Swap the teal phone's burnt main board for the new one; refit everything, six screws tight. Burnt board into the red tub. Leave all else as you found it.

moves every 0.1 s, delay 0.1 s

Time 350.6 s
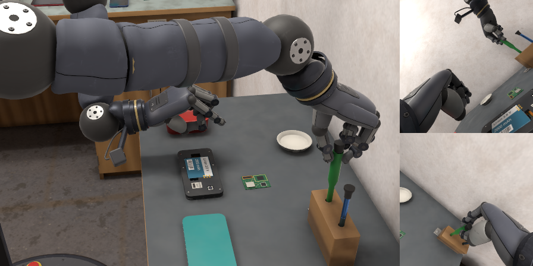C534 R554614407503600501597497524006t515533624i524553626m506556625r490543556l478542551e457554367 L512632458585549518449586507000t521456580i518452625m506457574r490460567l478461560e443593521

R501504498
R502504500
R501504502
R500504503
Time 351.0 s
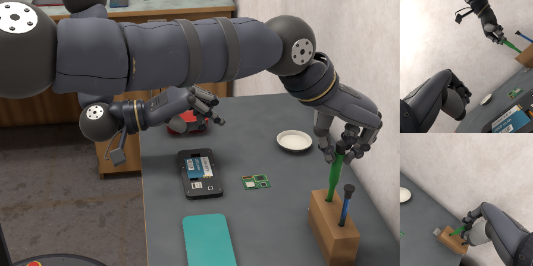C534 R554614407503600501597497524006t515533624i524553626m506556625r490543556l478542551e458554368 L512632458585549518449586507000t521456580i518452625m506457574r490460567l478461560e443593521

R499504503
R497504502
R496504500
R496504498
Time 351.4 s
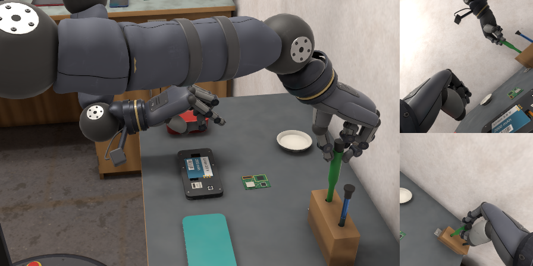C534 R554614408503600501597497524006t515533624i524553626m506556625r490543556l478542551e458554368 L512632458585549518449586507000t521456580i518452625m506457574r490460567l478461560e443593521

R498504497
R499504497
R501504498
R502504500
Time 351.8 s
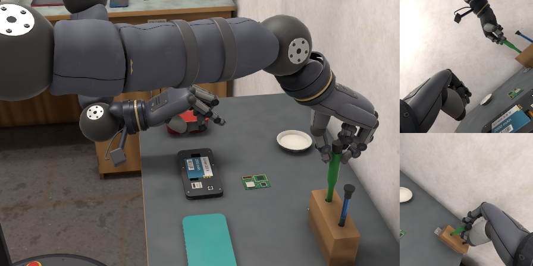C534 R553614407503600501597497524006t515533624i524553626m506556625r490543556l478542551e457554367 L512632458585549518449586507000t521456580i518452625m506457574r490460567l478461560e443593521

Rt501514496
hold
hold
R499501500
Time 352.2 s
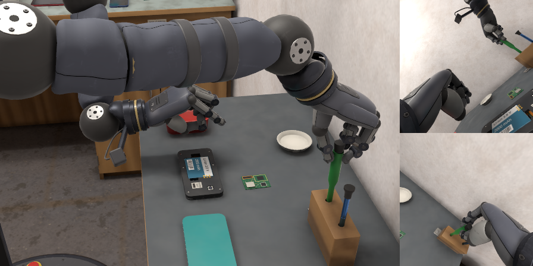C534 R554614407503600501597497523006t515533624i524553626m506556625r490543556l478542551e457554367 L512632458585549518449586507000t521456580i518452625m506457574r490460567l478461560e443593521

R499498500
R500498500
hold
hold
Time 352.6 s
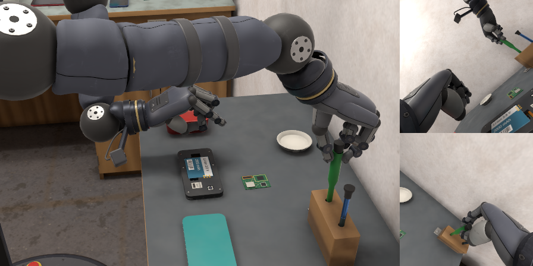C534 R554614407502600501597498524007t515533624i524553626m506556625r490543556l478542551e457554367 L512632458585549518449586507000t521456580i518452625m506457574r490460567l478461560e443593521

R499498500
hold
hold
R500501500
R499503500
